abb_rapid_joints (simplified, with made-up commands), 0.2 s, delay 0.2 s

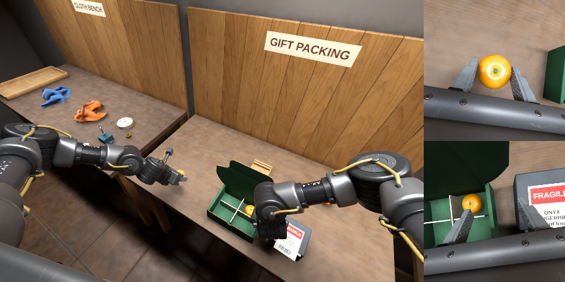R joints 74 4 -123 100 -73 -52 28, 476 -102 114, 52 -10 -85, -23 -97 -3, 76. L joints 66 48 -109 99 -18 -34 -79, 559 284 123, 54 -18 -82, -32 -95 0, 54. Torso joints 942. Base. Head 15 45. Camera 129 21 820, 68 18 -71, 26 -97 0
T_ROB_R: MoveAbsJ [73.6,3.6,-123.0,100.2,-72.7,-51.8,27.7], v10, fine, tool0;
T_ROB_R: g_MoveTo 75.7;
T_ROB_L: MoveAbsJ [66.2,48.2,-109.2,99.4,-18.3,-33.6,-79.0], v10, fine, tool0;
T_ROB_L: g_MoveTo 53.6;
Set_torso [941.8];
Set_base [0.0,0.0,0.0];
Set_head [14.9,45.0];

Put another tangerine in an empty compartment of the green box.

T_ROB_R: MoveAbsJ [76.9,14.8,-131.9,114.4,-67.0,-66.5,24.9], v300, fine, tool0;
T_ROB_L: MoveAbsJ [64.3,35.7,-106.4,100.0,-25.5,-44.9,-69.0], v300, fine, tool0;
T_ROB_L: g_MoveTo 48.7;
Set_base [-0.1,0.0,0.0];
Set_head [14.9,45.2];
